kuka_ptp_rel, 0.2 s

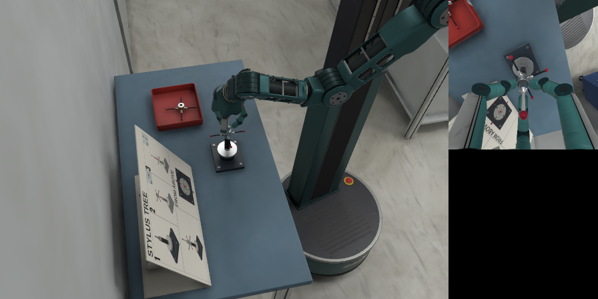R joints 105 36 75 -32 -87 -129, -112 -491 173, 1 0 -100, 95 32 1, 26, tips 0 -22 152, 18 11 151, -18 10 152. Torso joints 823. Base. Camera 664 -918 1254, -52 28 -81, 46 89 1

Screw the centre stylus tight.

PTP_REL {A1 2.54, A2 -2.83, A3 5.36, A4 13.28, A5 6.71, A6 -22.45}
GRIP(18.3)
SET_thumb({thumb_x 0.0, thumb_y 2.4, thumb_z 0.2})
SET_index({index_x -2.9, index_y -1.6, index_z 0.3})
SET_middle({middle_x 3.0, middle_y -1.9, middle_z 0.2})
